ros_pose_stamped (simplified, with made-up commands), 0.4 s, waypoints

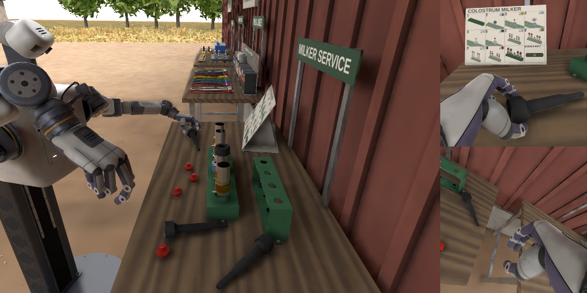R 504 -305 335, -1 -1 -100, 100 0 -1, 24, tips 15 27 124, 24 66 125, 6 67 125, -10 40 66, -21 39 59. L 320 720 33, 46 -47 -75, -86 -43 -26, 52, tips 15 -10 125, 24 -76 126, 6 -78 126, -10 -41 66, -21 -39 60. Base. Camera 797 -680 641, -20 88 -43, 97 22 1
right_pose: {position: {x: 0.5036, y: -0.3051, z: 0.3347}, orientation: {x: -0.706, y: -0.708, z: 0.006, w: 0.001}}
right_gripper: {position: 0.0244}
right_thumb: {thumb_x: 0.0149, thumb_y: 0.0271, thumb_z: 0.1245}
right_index: {index_x: 0.0241, index_y: 0.0663, index_z: 0.1250}
right_middle: {middle_x: 0.0062, middle_y: 0.0666, middle_z: 0.1249}
right_ring: {ring_x: -0.0095, ring_y: 0.0404, ring_z: 0.0658}
right_little: {little_x: -0.0211, little_y: 0.0391, little_z: 0.0593}
left_pose: {position: {x: 0.3196, y: 0.7204, z: 0.0334}, orientation: {x: 0.773, y: -0.529, z: 0.344, w: 0.066}}
left_gripper: {position: 0.0518}
left_thumb: {thumb_x: 0.0150, thumb_y: -0.0105, thumb_z: 0.1246}
left_index: {index_x: 0.0237, index_y: -0.0761, index_z: 0.1258}
left_middle: {middle_x: 0.0063, middle_y: -0.0785, middle_z: 0.1255}
left_ring: {ring_x: -0.0097, ring_y: -0.0406, ring_z: 0.0662}
left_little: {little_x: -0.0208, little_y: -0.0392, little_z: 0.0595}
base: {forward: 0.0000, left: 0.0000, turn_left: 0.000}

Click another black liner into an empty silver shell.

right_pose: {position: {x: 0.5034, y: -0.3051, z: 0.3347}, orientation: {x: -0.706, y: -0.708, z: 0.006, w: 0.001}}
right_thumb: {thumb_x: 0.0139, thumb_y: 0.0258, thumb_z: 0.1246}
right_index: {index_x: 0.0241, index_y: 0.0673, index_z: 0.1258}
right_middle: {middle_x: 0.0062, middle_y: 0.0667, middle_z: 0.1248}
right_ring: {ring_x: -0.0096, ring_y: 0.0404, ring_z: 0.0659}
right_little: {little_x: -0.0209, little_y: 0.0391, little_z: 0.0594}
left_pose: {position: {x: 0.3192, y: 0.7210, z: 0.0339}, orientation: {x: 0.772, y: -0.528, z: 0.348, w: 0.068}}
left_gripper: {position: 0.0000}
left_thumb: {thumb_x: 0.0181, thumb_y: -0.0472, thumb_z: 0.1156}
left_index: {index_x: 0.0219, index_y: -0.0580, index_z: 0.1209}
left_middle: {middle_x: 0.0058, middle_y: -0.0599, middle_z: 0.1198}
left_ring: {ring_x: -0.0097, ring_y: -0.0406, ring_z: 0.0632}
left_little: {little_x: -0.0208, little_y: -0.0392, little_z: 0.0565}
base: {forward: 0.0001, left: -0.0003, turn_left: 0.000}
